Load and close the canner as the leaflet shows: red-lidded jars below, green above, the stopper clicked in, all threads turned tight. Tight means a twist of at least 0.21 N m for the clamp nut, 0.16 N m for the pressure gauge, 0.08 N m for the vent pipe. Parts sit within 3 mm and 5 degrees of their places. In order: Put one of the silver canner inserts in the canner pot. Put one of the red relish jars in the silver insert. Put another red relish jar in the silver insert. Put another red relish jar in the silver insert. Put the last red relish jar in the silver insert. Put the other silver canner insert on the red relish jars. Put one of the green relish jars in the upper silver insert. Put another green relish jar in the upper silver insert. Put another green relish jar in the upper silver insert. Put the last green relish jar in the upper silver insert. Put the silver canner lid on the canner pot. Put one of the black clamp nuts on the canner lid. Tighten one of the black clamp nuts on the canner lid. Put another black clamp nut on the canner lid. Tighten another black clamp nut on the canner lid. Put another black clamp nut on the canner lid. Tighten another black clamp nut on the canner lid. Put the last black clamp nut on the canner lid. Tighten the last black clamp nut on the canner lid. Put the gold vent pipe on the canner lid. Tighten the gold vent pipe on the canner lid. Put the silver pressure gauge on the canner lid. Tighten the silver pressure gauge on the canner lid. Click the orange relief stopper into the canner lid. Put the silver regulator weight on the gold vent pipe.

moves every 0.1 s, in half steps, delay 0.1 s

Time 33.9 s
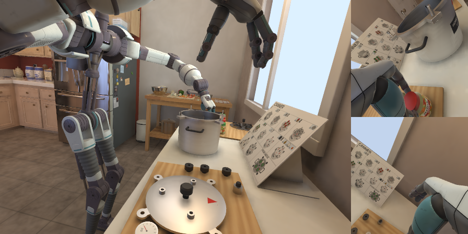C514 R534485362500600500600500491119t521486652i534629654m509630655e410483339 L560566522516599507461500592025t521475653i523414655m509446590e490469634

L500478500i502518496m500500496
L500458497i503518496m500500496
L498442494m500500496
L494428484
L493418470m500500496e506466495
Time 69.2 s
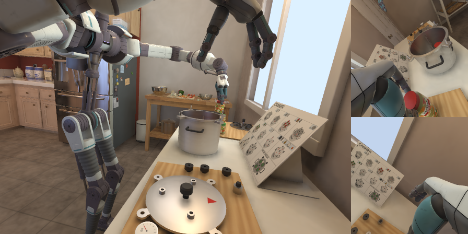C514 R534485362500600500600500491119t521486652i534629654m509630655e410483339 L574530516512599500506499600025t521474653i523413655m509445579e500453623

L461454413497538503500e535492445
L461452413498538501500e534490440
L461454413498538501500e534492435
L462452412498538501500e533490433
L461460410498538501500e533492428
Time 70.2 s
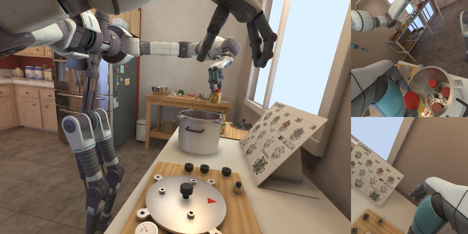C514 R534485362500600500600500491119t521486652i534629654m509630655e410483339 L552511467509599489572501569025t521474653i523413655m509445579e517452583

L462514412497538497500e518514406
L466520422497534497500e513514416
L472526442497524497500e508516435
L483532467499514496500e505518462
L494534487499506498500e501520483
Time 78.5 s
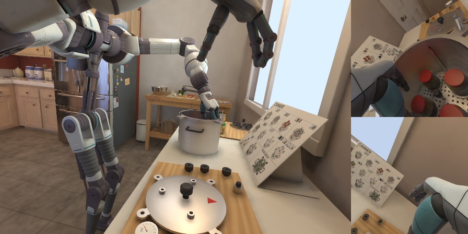C514 R534485362500600500600500491119t521486652i534629654m509630655e410483339 L550557465516598507457500590036t522481653i521403655m508446593e516446584

hold
hold
hold
L500484500
L500466500
L500444500e493454504
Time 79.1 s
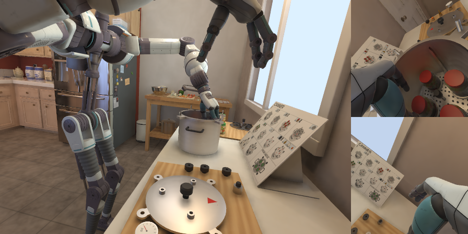C514 R534485362500600500600500491119t521486652i534629654m509630655e410483339 L550554465516598507457500590036t522481653i521403655m508446593e516444585

L500428500e490442503
L500412500e484430506
L503404503e479426510
L520410520500496500500e475432523
L535430541498494501500
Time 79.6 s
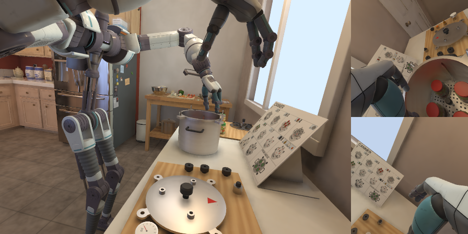C514 R534485362500600500600500491119t521486652i534629654m509630655e410482339 L551531467516598507456501590036t522481653i521403655m508446593e511426588

L554460562498492504500e481496558
L569484576497490505500e484530568
L574504585497490505500e485534563
L575508583497490503500e484522553
L570514580497488503500e488520542
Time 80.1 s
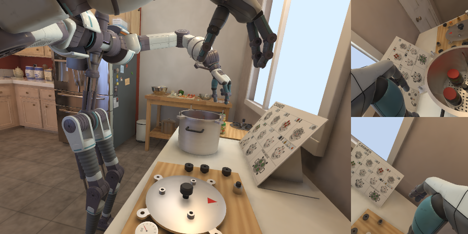C514 R534484363500600500600500491119t521486652i534629654m509630655e410482339 L569526487512599506448501586036t522481653i521403655m508446593e506430604

L568522578497488503500e490524537
L571522579498490501500e490526532
L571526579498490501500e492530528
L570530580497490503500e495534525
L570532580497490503500e495536522
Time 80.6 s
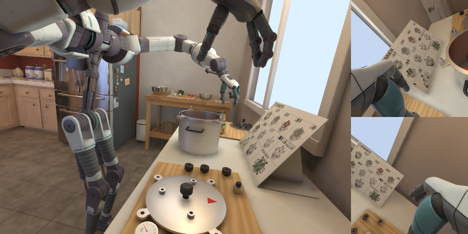C514 R534485362500600500600500491119t521486652i534629654m509630655e410483339 L588533508509600504440502580036t522481653i521403655m508446593e504438612

L570528580498488501500e495538519
L570524577498488501500e499538514
L568530578497490503500e501542510
L568530578497490503500e502544506
L571526579498488501500e503542500
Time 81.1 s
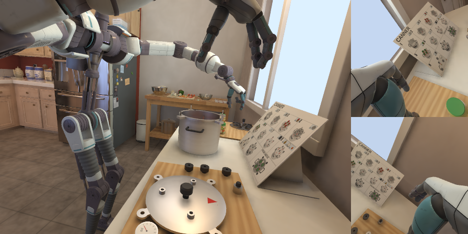C514 R534485362500600500600500491119t521486652i534629654m509630655e410483339 L607541529505600502432502574036t522481653i521403655m508446593e504449616

L570530580498488501500e508544494
L568532578498490501500e510546487
L570528577498490501500e512546480
L570526577498490501500e515548472
L567530577500490503500e519550463
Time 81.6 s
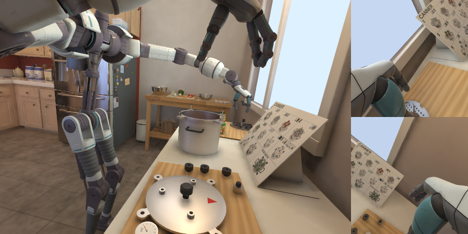C514 R534485362500600500600500491119t521486652i534629654m509630655e410482339 L626548551502600500425501567036t522481653i521403655m508446593e507462611

L563528569501490502500e521548454
L556526560500490500500e522544448
L540528542500494500500e517538452
L523536525500496500500e512536458
L511538509
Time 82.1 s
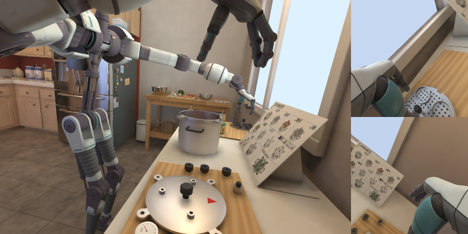C514 R534485362500600500600500491119t521486652i534629654m509630655e410483339 L638557565499600499421500562036t522481653i521403655m508446593e512475598

L505520503
L499512498
L497508500
hold
hold
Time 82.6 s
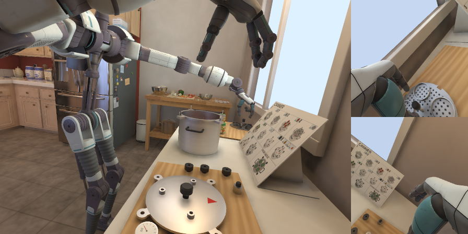C514 R534485362500600500600500491119t521486652i534629654m509630655e410483339 L638560565500600499421501561036t522481653i521403655m508446593e512477597

hold
hold
L501512502t499497500i500504500
L501526502t500493500i501507500
L500534500t500490500i501510500
L503532500t500499500i500502500
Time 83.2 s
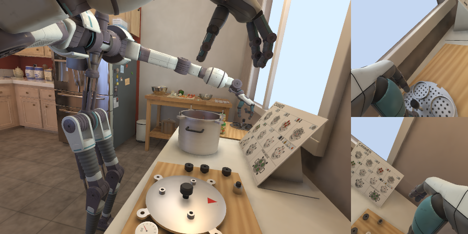C514 R534485362500600500600500491119t521486652i534629654m509630655e410483339 L639565566500600499421500561027t522475653i522409655m508446593e512481594

L502524499t500494499i501507499m500500498
L499518498t500499500i500502500m501500500
Lt500496500i500504500m500500501
Lt500499500i500501500m500500501
Lt500492499i501508499m500500498
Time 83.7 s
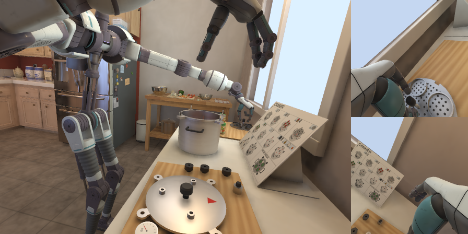C514 R534485362500600500600500491119t521486652i534629654m509630655e410483339 L639569565500600499421501561021t522471653i522414655m509446593e512483592

Lt500498500i500501500m500499500
Lt500496500i500503500m500500499
Lt500501501i500499501m500500501
Lt499497500i500503500
Lt499496500i500504500
Lt500495500i501505500
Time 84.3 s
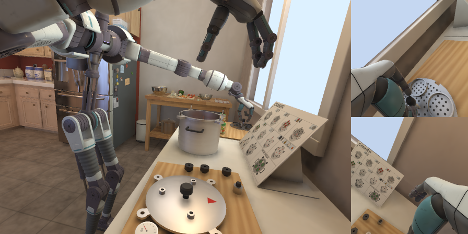C514 R534485362500600500600500491119t521486652i534629654m509630655e410483339 L639569565500600499421501561014t521466653i523418655m509446592e512483592

Lt500496500i500504500
Lt500496500i500504500
Lt500501500i500504500
Li500504500
Lt500499500i500501500
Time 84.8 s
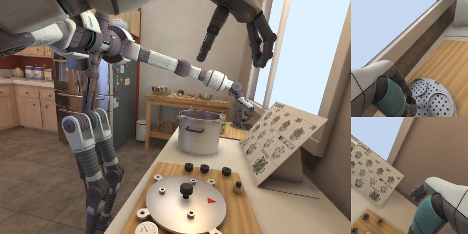C514 R534485362500600500600500491119t521486652i534629654m509630655e410483339 L639569566500600499421501561008t521463653i524425655m509446592e512483592

Lt501492498i501506498m500500499
Lt501485496i502511496m500500496
L500498500t502482495i503515495
L500484500m500500496
L499468498m500500496
L494448492t502485496m500500496
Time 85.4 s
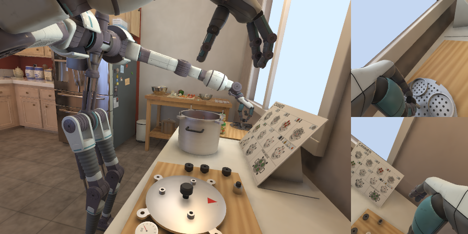C514 R534485362500600500600500491119t521486652i534629654m509630655e410483339 L639567565500600499421500561004t521460653i525426655m509446588e512481594

L483436483m500500496e490442547
L465436464
L447444446501502502500m500500496
L435456435
L435452432t504485496m500500497e480432548
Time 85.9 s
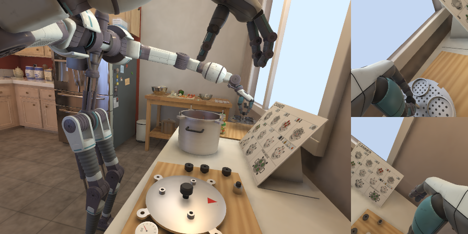C514 R534485362500600500600500491119t521486652i534629654m509630655e410483339 L630552556500600501421500562004t520460653i525426655m509445582e507464610

L435450432m500499498e483432535
L434452430498502501500e485438523
L435450432e487440516
L435452432e489442509
L434456430e491446505
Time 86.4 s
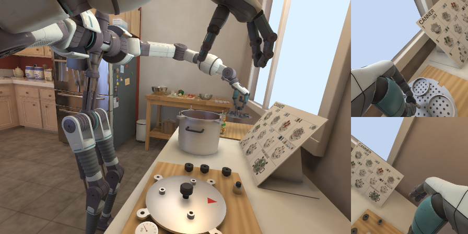C514 R534485362500600500600500491119t521486652i534629654m509630655e410483339 L612540538501600500422500562004t521460653i525426655m509444579e503447616

L437452431e490460506
L437452431500502503500e491476508
L435452432e494474502
L435456432e496464495
L437450431500502500500e497458490
